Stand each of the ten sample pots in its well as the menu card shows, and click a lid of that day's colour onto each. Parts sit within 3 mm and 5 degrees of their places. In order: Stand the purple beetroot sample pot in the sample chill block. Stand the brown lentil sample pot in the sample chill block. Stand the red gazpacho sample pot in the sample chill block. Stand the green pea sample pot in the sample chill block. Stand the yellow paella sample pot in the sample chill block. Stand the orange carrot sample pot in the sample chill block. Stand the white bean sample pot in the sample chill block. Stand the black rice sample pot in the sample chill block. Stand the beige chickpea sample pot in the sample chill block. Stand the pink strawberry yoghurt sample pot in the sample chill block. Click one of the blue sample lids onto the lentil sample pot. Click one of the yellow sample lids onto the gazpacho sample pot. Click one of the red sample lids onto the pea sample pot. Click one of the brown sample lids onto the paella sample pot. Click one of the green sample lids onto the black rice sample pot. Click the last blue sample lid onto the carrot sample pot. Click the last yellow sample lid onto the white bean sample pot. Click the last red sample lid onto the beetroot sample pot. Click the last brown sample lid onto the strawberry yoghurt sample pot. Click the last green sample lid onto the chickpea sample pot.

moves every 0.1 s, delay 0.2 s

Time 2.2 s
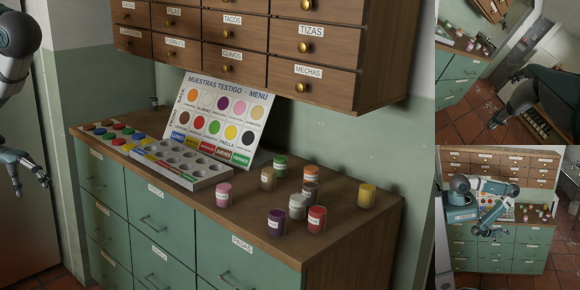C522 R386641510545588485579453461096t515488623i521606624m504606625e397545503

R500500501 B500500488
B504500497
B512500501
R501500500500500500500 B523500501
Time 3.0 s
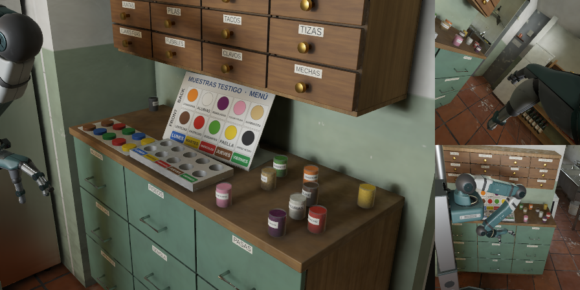C522 R394641501544588482577453457096t515488623i521606624m504606625e401545492

B566500501
B569500501
B571500501
B571500501
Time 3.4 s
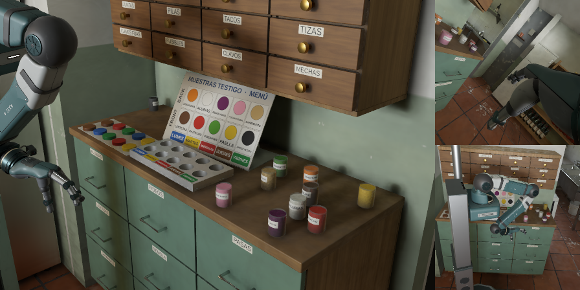C522 R416641489544588482577453457096t515488623i521606624m504606625e422545481

B569500501
B564500500
B558500500
B551500500
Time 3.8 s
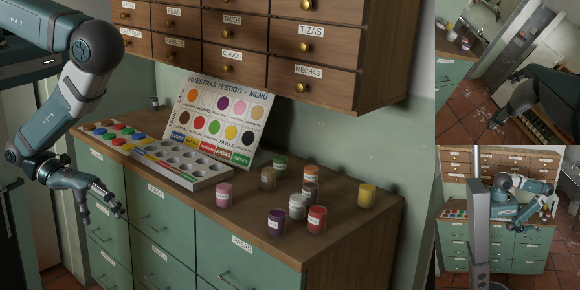C522 R442641475544588483577453458096t515488623i521606624m504606625e448545468

B542500501
B532500501
B520500500
B509500500
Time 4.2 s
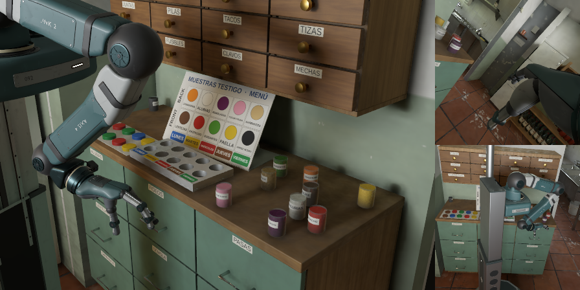C522 R460641466544588483577453458096t515488623i521606624m504606625e467545458

hold
hold
hold
hold
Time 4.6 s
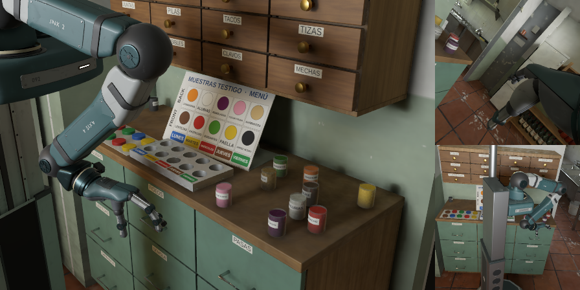C522 R463641465544588483577453458096t515488623i521606624m504606625e472545455

hold
R500502500
R500506500e500507500
R500512500e500512500
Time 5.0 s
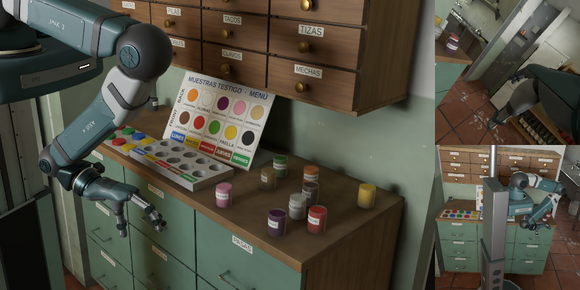C522 R463641465544588483577453458096t515488623i521606624m504606625e472545455

R500517500e500517500
R500521500e500521500
R500526500e499525500
R500523500e500523500
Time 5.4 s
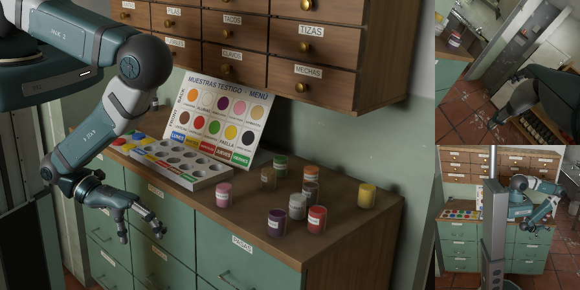C522 R462647465544588483577453458096t515488623i521606624m504606625e472549455

R500523500e500523500
R500523500e500523500
R500523500e500522500
R500520500e500520500
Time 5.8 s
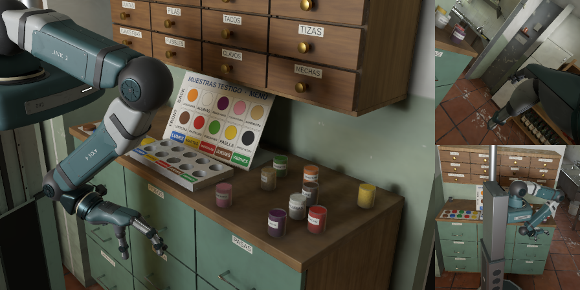C522 R462657465544588483577453458096t515488623i521606624m504606625e472559455

R500519500e500519500
R500519500e500519500
R500519500e500519500
R500519500e500520500
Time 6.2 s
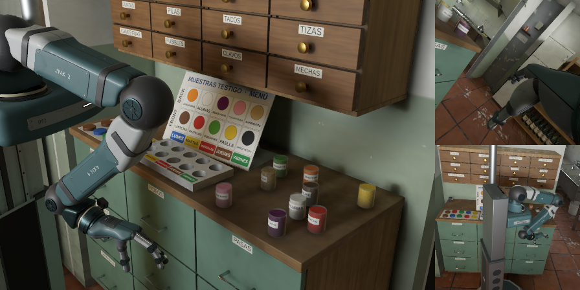C522 R463665464544588483577453458096t515488623i521606624m504606625e472568455

R500521500e500521500
R500521500e500521500
R500521500e500521500
R500521500e500522500
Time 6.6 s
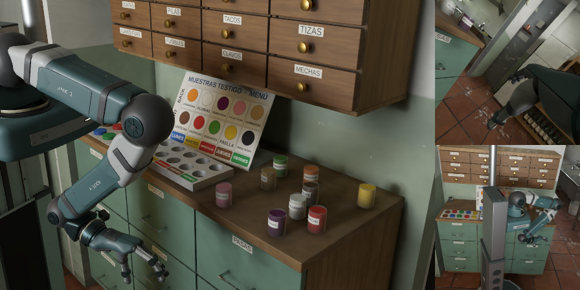C522 R463674464544588483577453458096t515488623i521606624m504606625e472576455

R500522500e500522500
R500521500e500521500
R500520500e500520500
R499520500e500520500
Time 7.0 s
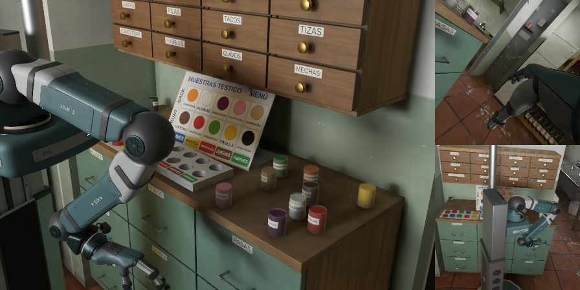C522 R463683464544588483577453458096t515488623i521606624m504606625e472585455

R500518500e500519500
R500520500e500520500
R500520500e500520500
R500518500e500518500
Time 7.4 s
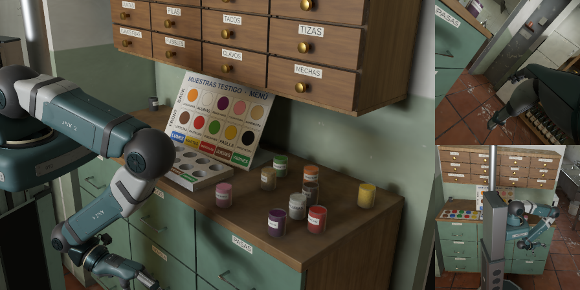C522 R463691464544588483577453458096t515488623i521606624m504606625e472593455

R500513500e501515500
R500508500e501510500
hold
hold
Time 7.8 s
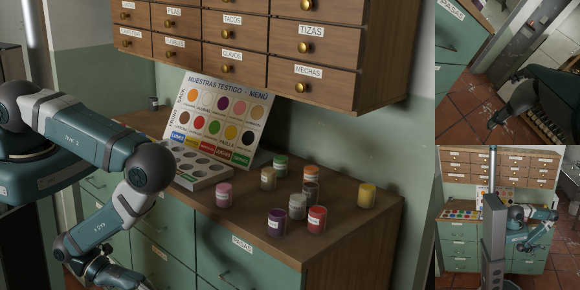C522 R462698465544588483577453458096t515488623i521606624m504606625e472601455

hold
hold
hold
R508497501500498501500t500508501i500493501m500492500
R518492501501496502500t500512501i500488501m500488500
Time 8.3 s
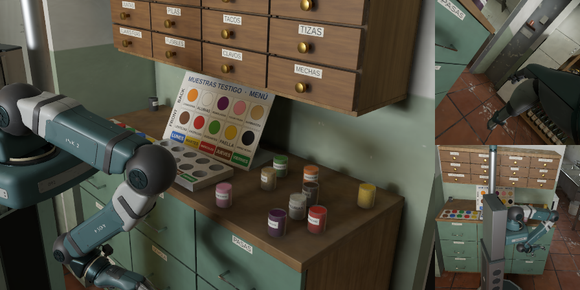C522 R463698464544588483577453458096t515488623i521606624m504606625e472602455

R531485502501494503500t500514501i500487501m500488500
R541480503502493505500t500512500i500489500m500488500
R546476504502492506500t500512500i500489500m500488500
R547473505502493506500t500502500i500501500m500499500
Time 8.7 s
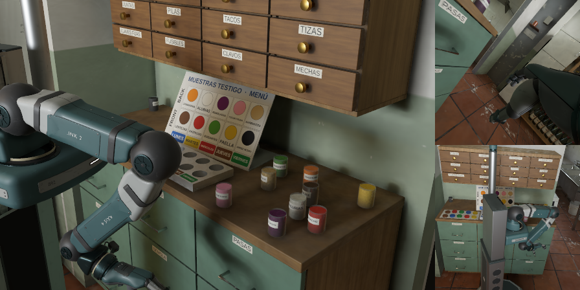C522 R469695465543589485580455461079t515500624i521594626m504595625e475593458

R546470506502493506500t500511500i500495500m500497500
R544467507502494506500t500504500i500496500m500495500
R541464508501494506500i500497500m500495500
R539462508501495506500t500502500i500498500m500499500
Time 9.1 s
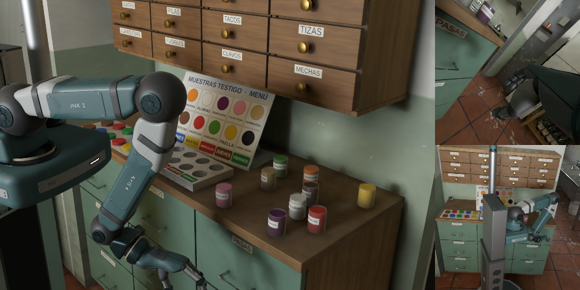C522 R488684467536593492588463469063t515509625i521587626m504587625e477565466

R536459510501495506500t501516498i500490499m500496499
R533457511501495506500t500499500i500500499m500499500
R531457513501495507500i500502500m500499500
R531458516501494507500
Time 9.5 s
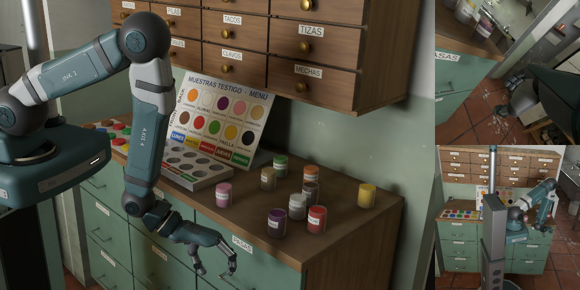C522 R504669470528596496593471475048t515518624i521580626m504582625e468539475

R533462520501493507500
R534469525501492508500
R536478531501491508500
R538487536500490508500
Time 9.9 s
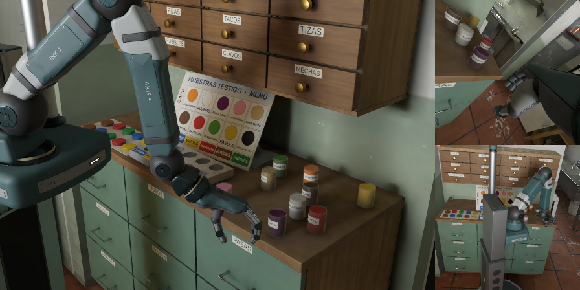C522 R517652477519598499597481483053t515513625i521582626m504581625e455521482

R538495539500490509500
R536501539500491508500
R530503533500493506500
R521504524500495504500
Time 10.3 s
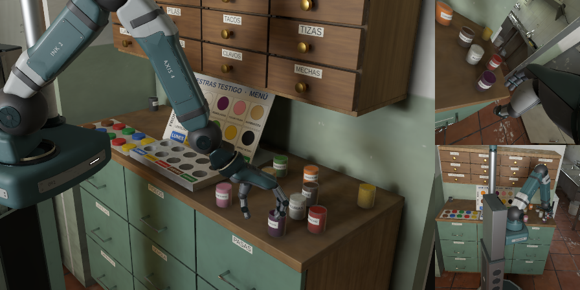C522 R532646490507600500600493496054t515513625i521582626m504581625e454520489

R511503514500497502500
hold
hold
R499500501500500500500
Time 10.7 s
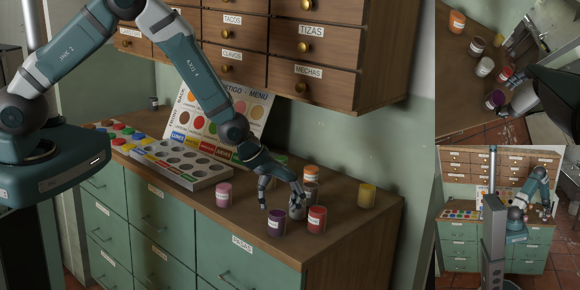C522 R541647501500600500600500504054t515513625i521582626m504581625e459524494

hold
R500500500
R500501499
R499506499
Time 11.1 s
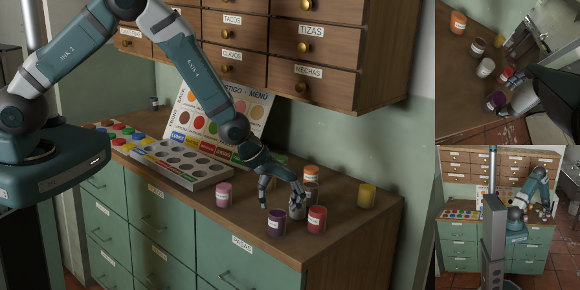C522 R541647501500600500600500504054t515513625i521582626m504581625e459524494

R499512499
R499515500
R500513500t500506500i500494500m500494500
R499509500t500512500i500488500m500488500
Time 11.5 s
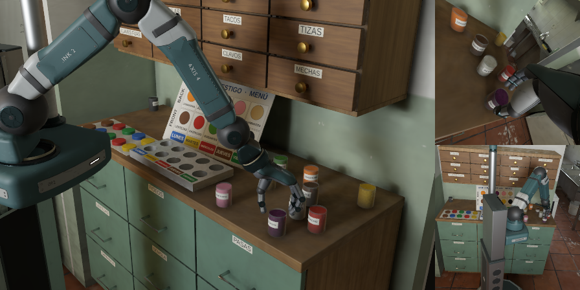C522 R541651501500600500600500504054t515513625i521582626m504581625e460526494

R500504500t500502500i500498500m500499500
R500502500t501510498i500494499m500498499
Rt502524494i499486497m500494498
Rt503536488i499477494m500488497
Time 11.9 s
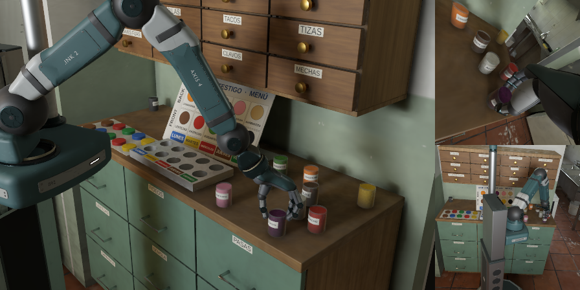C522 R541654501500600500600500504042t515518625i521576626m504575625e462528494

Ri499476493m500488497
R500499500t503532490i499477494
R500491500t502525494i500482496m501490498
R499482503500499500500t502524494i500483496m501491498
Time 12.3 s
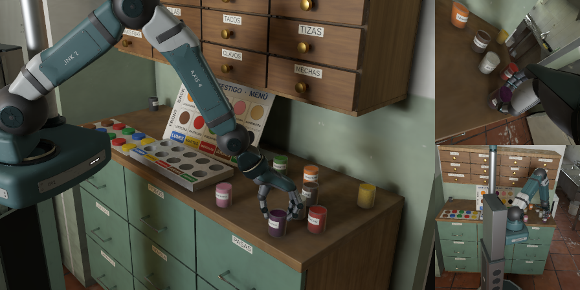C522 R541654501500600500600500504037t515522624i521574625m504574625e463528494

R495474511500498500500t502523494i500485496m501492498
R490472521500496500500t502522494i499486497
R486475534500493500500t502524494i499485497
R482482544500490500500t502526493i499483496m500491498
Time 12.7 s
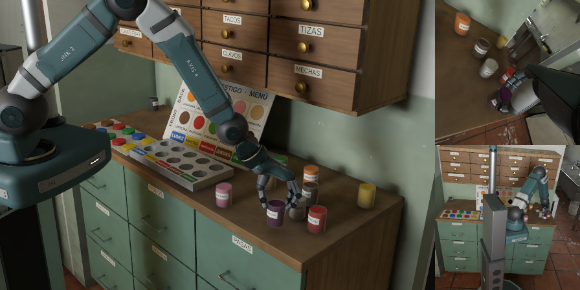C522 R539646504500600500600500506038t515521624i522573625m504574625e459524495

R480488549500489500500t503527492m500491497
R479492551500489500500
R478495552501489500500t503526493
R477496553501489500500
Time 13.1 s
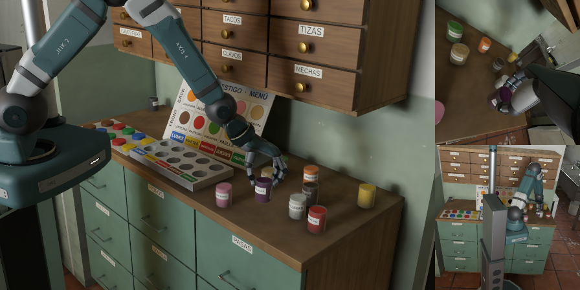C522 R532639521500600499598500520037t515521624i522574625m504574625e451518501

R475497552500489500500
R474498551500488500500
R473499550500488501500
R471501550500489501500
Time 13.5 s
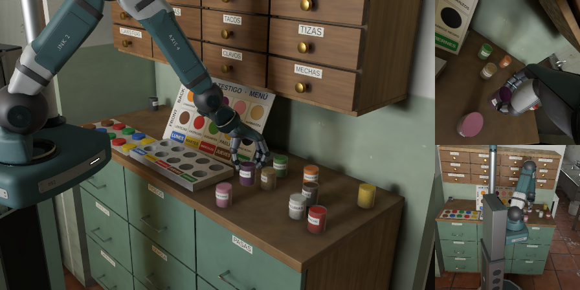C522 R522638542501600500594499535037t515521624i522574625m504574625e447516509

R470501550501489500500
R469502549501488500500
R469502548500488500500
R469502548500488500500
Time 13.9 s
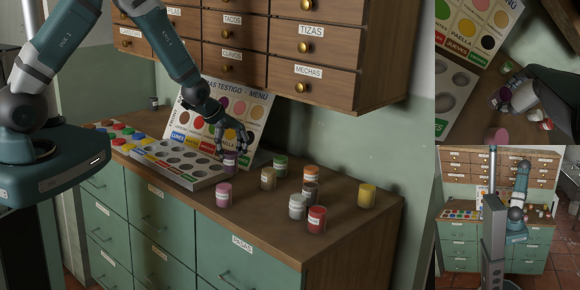C522 R511638561500600500586500550037t515521624i522574625m504574625e443515516

R469503549501489500500
R468503548501489500500
R468504547500489500500
R468505547500489500500
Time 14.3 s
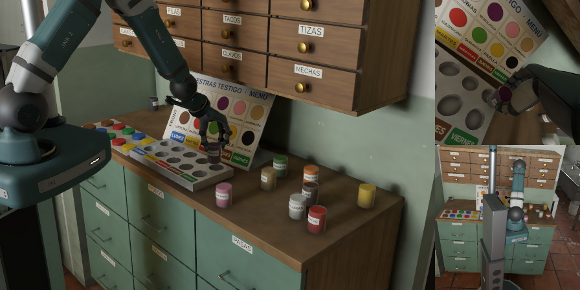C522 R499640580500600500577500564037t515521624i522574625m504574625e439516524

R468507547500489501500
R469509545500490500500
R474509537501492500500
R481507527501494500500
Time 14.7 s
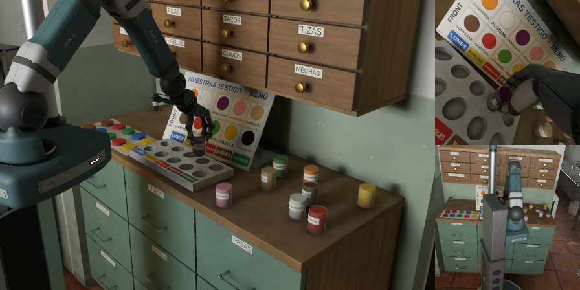C522 R486642599500600499565501576037t515521624i522574625m504574625e435519533

R489504515
hold
hold
hold
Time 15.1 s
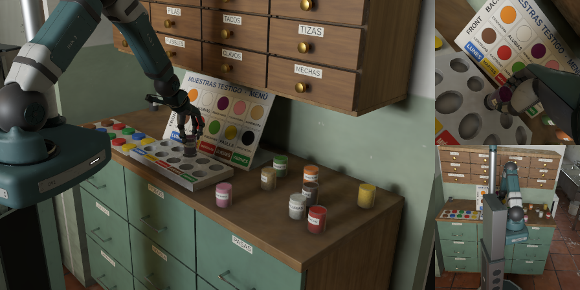C522 R480645608500600500560500580037t515521624i522574625m504574625e433523540

R499502499
R499505497
R499509497
R500511499
R500512500
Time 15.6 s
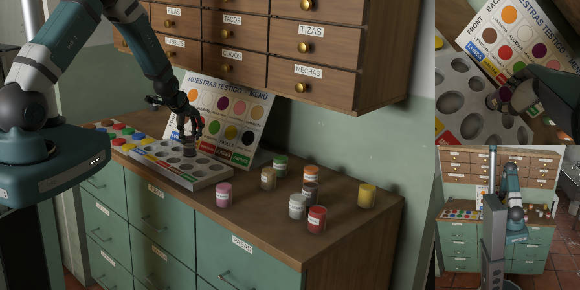C522 R480646608500600500560500580037t515521624i522574625m504574625e433523540

R500512500t502520495i499487497m500493498
R500508499t501507499i500496499m500498499
R500503500t500499500i500501500m500501500
Rt500497500i500503500m500503500
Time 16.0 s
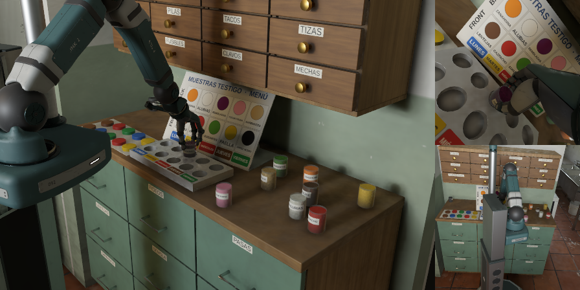C522 R479651608500600500560500580038t515521624i522574625m504574625e435526542

Rt500495500i500505500m500505500
Rt500494500i500505500m500506500
Rt500496500i500502500m500502500
R500498499t500499500
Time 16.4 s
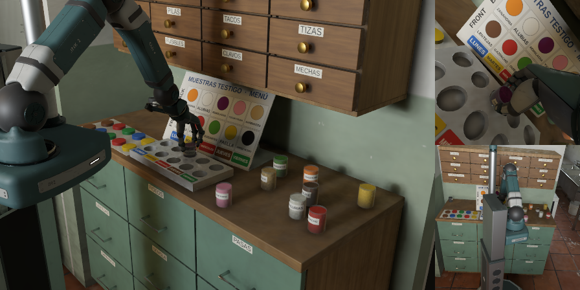C522 R480652608500600500560500580045t515518624i522577625m504577625e435526543

R501491499i499499500
R502483498501501500500t500498500i499502500m500502500
R509476492501504500500
R518475485502507501500
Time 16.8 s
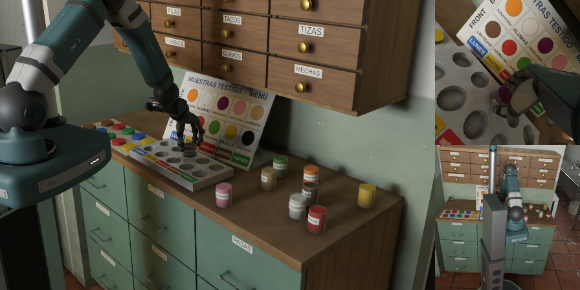C522 R480651608500600500560500580050t515514624i522579625m504579625e435526542

R529480477503512502500
R538486470504516503500
R543492465504517503500
R545496464504517503500
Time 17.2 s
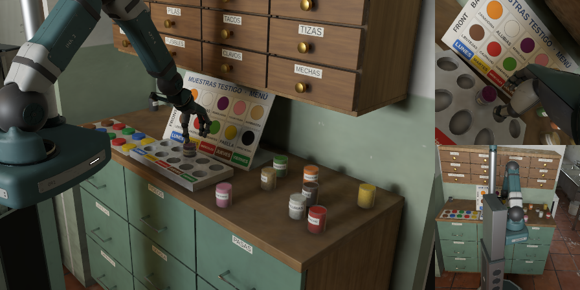C522 R486641602499600503568498573054t515512624i521581625m504581625e435520535

R545499464504518502500
R545500464505518502500
R544500463505517502500
R544501463504517502500
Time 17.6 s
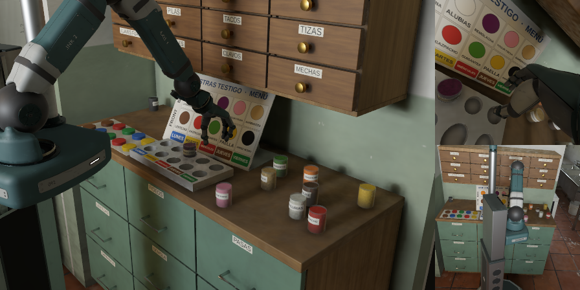C522 R504639589496599510584498554054t515512624i521581625m504581625e441520529

R545502463505516501500
R545502463505516501500
R544502462505516501500
R544502463505516501500
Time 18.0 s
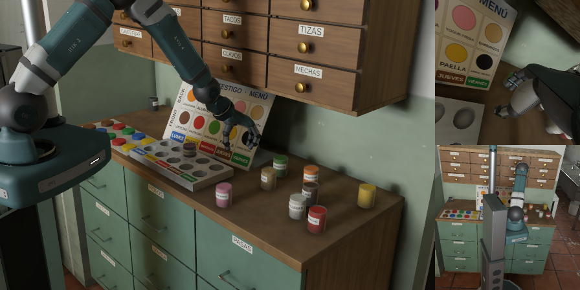C522 R522640575497598518595498532054t515512624i521581625m504581625e448522523

R543503463505515501500
R543503463505515500500
R543504463506515500500
R543505463506515500500
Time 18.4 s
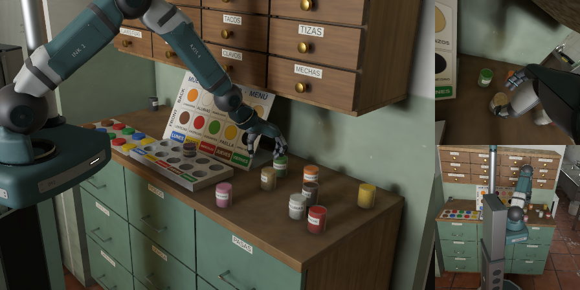C522 R540640561499597525600498509054t515512624i521581625m504582625e456527517

R542507464505514500500
R540509465505513500500
R533510471504511500500
R524509478503508499500
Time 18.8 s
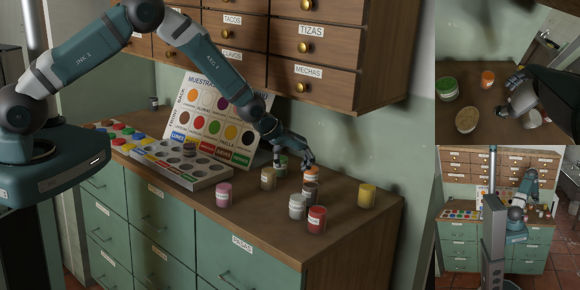C522 R557643547504594533599499488054t515512624i521582625m504582625e464534512

R513505488502504499500
hold
hold
hold
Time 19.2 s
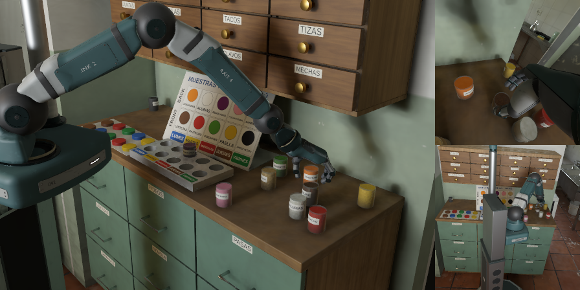C522 R568646539508593536597500477054t515512624i521582625m504582625e469541508

R500508499
R499516499
R499518500
R499515500t500506500i500494500m500494500
